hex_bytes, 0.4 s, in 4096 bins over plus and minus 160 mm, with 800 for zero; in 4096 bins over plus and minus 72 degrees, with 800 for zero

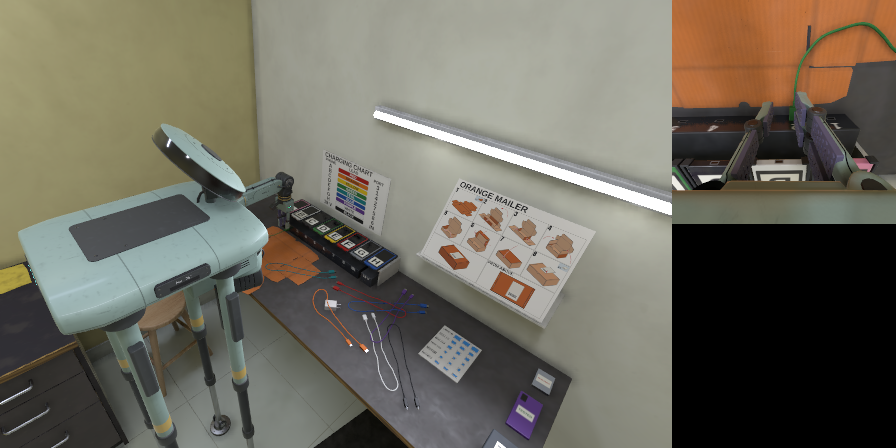R -188 973 1465, 0 100 1, -69 0 72, 27. Base. Camera 1808, 4 55 84, 100 -8 0

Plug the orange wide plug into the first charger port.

93233C7F77FD80B948C63800800800
